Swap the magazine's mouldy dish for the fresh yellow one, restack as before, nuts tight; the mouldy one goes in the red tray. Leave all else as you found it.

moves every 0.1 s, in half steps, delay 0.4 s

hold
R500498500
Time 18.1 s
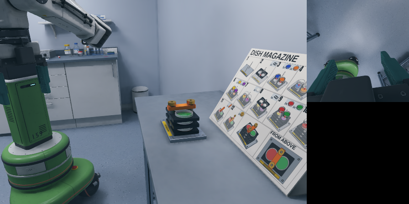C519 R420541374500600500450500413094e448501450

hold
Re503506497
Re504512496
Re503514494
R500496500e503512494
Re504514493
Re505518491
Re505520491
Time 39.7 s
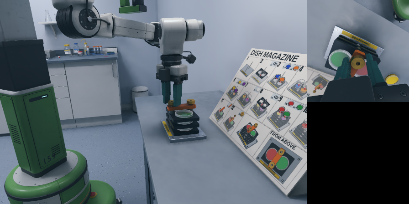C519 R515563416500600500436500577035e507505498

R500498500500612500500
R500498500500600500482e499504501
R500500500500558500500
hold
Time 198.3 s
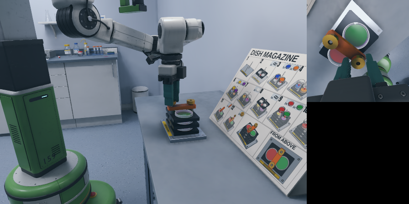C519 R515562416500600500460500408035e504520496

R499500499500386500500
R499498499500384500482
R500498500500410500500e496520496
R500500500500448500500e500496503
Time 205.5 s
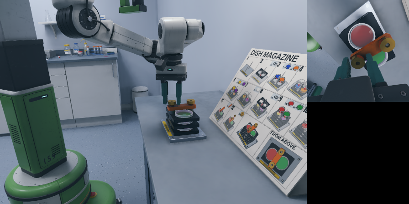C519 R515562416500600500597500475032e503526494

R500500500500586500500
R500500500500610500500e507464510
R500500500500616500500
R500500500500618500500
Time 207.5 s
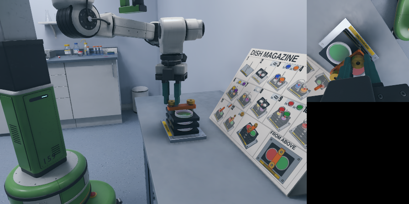C519 R515562416500600500410500545027e507506498

R500500500500612500500e499506501
R500500500500612500500
R500500500500612500500e500500500
R500500500500600500514
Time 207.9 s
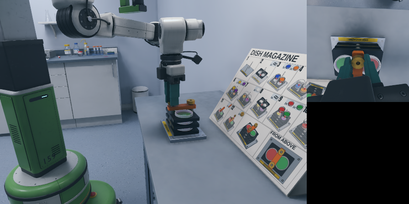C519 R515562416500600500473500596027e507506498

R500500500500566500508
R500500500500532500500
R500500500500512500500
hold
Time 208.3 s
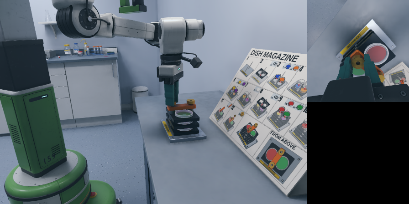C519 R515562416500600500553500585027e507506498

hold
hold
hold
hold
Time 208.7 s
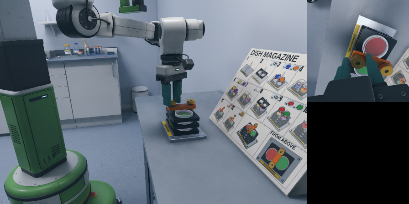C519 R515563416500600500578500563039e507505498

R500500500500450500500
R500500500500400500500
R500500500500382500500
R499500501500382500500
R500500500500382500500
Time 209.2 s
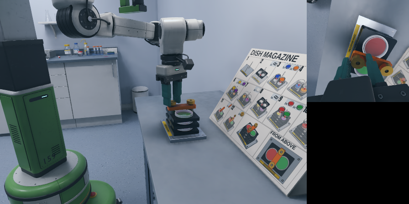C519 R515563416500600500575500567035e507505498

R499498499500380500500
R500498500501380501500
R500500500501382501500
R500500500501382499500
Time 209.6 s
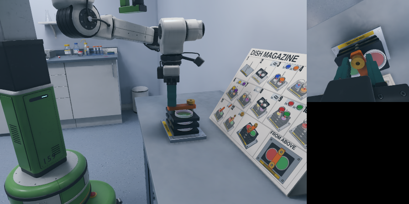C519 R515563416500600499498501600035e506511498

R499500499501380499500e497526492
R500500500500380500500
R500500500500382500500e495522493
R500500500500384500500e501498499
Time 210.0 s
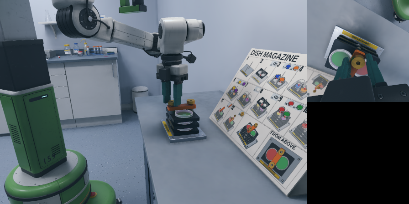C519 R515563416500600500421500561035e505518497

R499500499500386500500
R500498500500386500500e501500499
R500498500500386500500e503492503
R499500501500386500500
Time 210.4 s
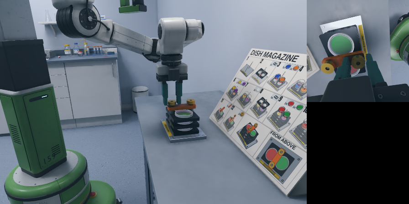C519 R515563416500600500403500477035e503524495

R499500499499386501500e500494503
R500500500500386500500
R501498501500386500500e499506499
R499500499499386501500e501494501
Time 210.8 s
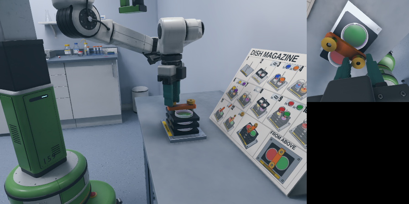C519 R515563416501600500453500412035e504523495

R500498500500388500500
R500500500500386500500e494520495
R500500500500382500500
R500500500500408500482
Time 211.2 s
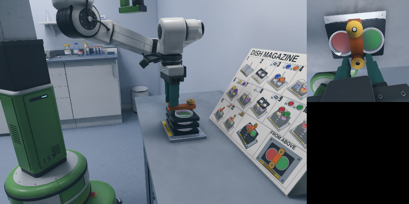C519 R515563416500600500535500407035e503524495

R499500499500456500500
R499500501500488500500
hold
hold
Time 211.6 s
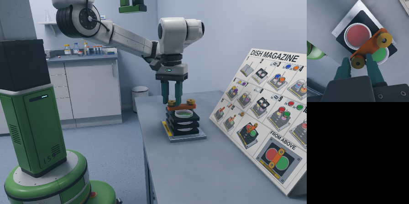C519 R515563416500600500593500464035e503527494

hold
R500498500500528500500e504484504
R500498500500574500500
R500498500500606500500
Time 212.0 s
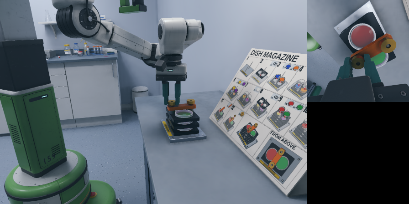C519 R515563416500600500597500475027e502529493

R499498499500618500500e512458511
R499498499500620500500
R500498500500620500500
R500498500500620500500
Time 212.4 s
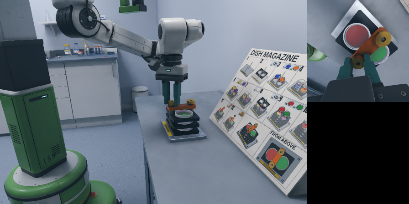C519 R515563416500600500582500443027e503527494

R500498500500620500500e507466507
R500498500500618500500
R500498500500618500500
R500498500500620500500e506470503
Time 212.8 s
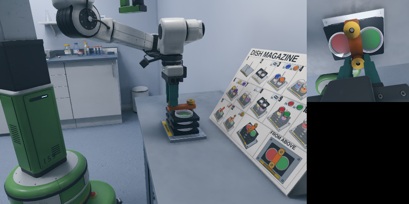C519 R515563416500600500507500400027e505519496

R500498500500620500500
R500498500500620500500
R500498500500620500500e504472504
R500498500500618500500e503486500
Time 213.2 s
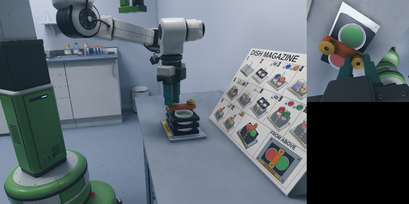C519 R515563416500600500427500432027e506513497

R500498500500614500500
R500498500500614500500e500498500
R500498500500614500500
R500498500500614500500e500500500
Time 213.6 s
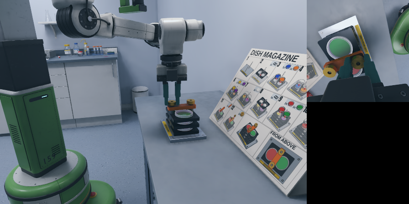C519 R515563416500600500401500514027e507507498

R500498500500614500500
R500498500500614500500e500500500
R500498500500614500500e499502501
R500498500500614500500
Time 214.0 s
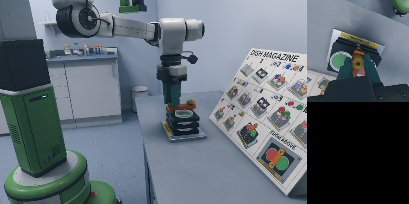C519 R515563416500600500445500584027e507506498

R500498500500612500500e500502497
R500498500500606500515
R500498500500566500508
R500498500500524500500
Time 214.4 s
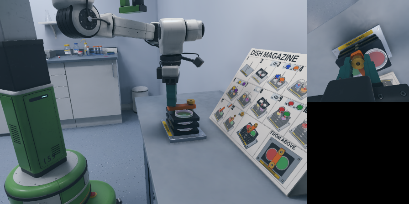C519 R515563416500600500527500596027e507506498

hold
hold
hold
R500500500500492500500
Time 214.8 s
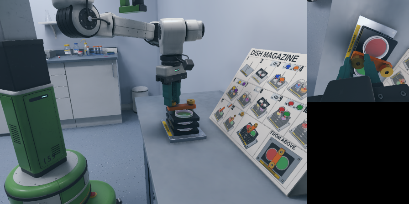C519 R515563416500600500577500564027e507505498

R500500500500452500500
R500500500500410500500
R500500500500390500500
R500500500500386500500
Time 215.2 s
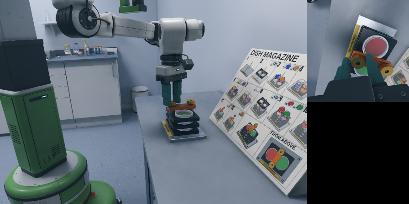C519 R515563416500600500577500564035e507505498

R499500499500386500500e498520496
R499500499500386500500
R500498500500386500500
R500498500501386501500
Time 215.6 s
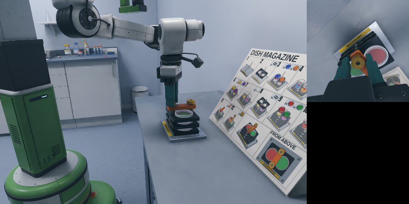C519 R515563416500600500522500598035e506509498

R500500500501386501500e501500499
R500500500500386500500e501488501
R499498501500386500500
R499500499500386500500e499512499
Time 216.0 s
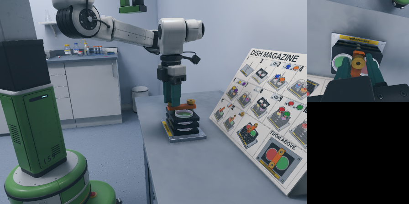C519 R515563416500600500441500581035e505514497

R500500500500386500500e503488500
R500500500500386500500
R500498500500386500500e497512497
R500500500500386500500e501492501
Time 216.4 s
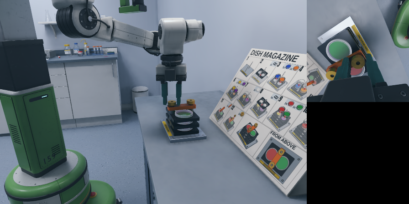C519 R515563416500600500400500509035e505516497

R500500500500386500500e503490500
R500500500500386500500
R499498499500386500500e501502499
R500498500500386500500e503490500
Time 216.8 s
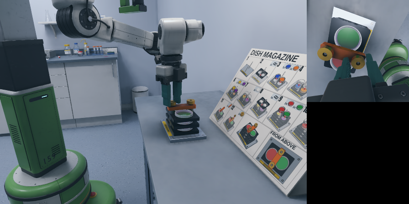C519 R515563416500600500428500431035e505516497

R499500501500386500500
R500500500499386501500e497502503
R500500500500386500500e503486503
R500498500500392500482
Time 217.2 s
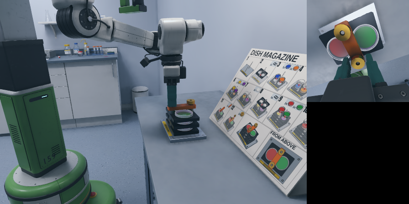C519 R515563416501600500504500400035e505516497

R499500499500426500500e500502500
R500500500500462500500e503488503
R500498500500486500500
hold
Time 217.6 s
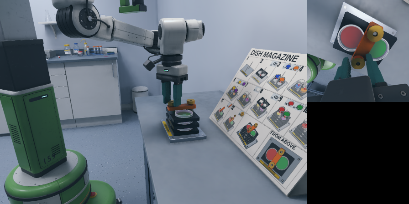C519 R515563416500600500578500437035e505515497

hold
hold
hold
hold
